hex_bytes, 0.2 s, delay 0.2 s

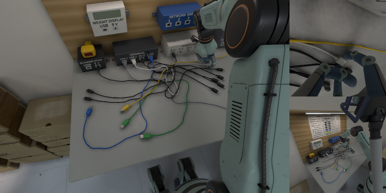R 319 508 547, 35 94 -1, 94 -35 -2, 37, tips 0 29 103, 21 13 147, -22 13 147. Base. Head -15 56. Camera 1371, 0 83 56, 100 0 0

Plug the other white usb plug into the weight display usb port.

800800800800800800F008008008007987CC7C88587C77CE800800800800800
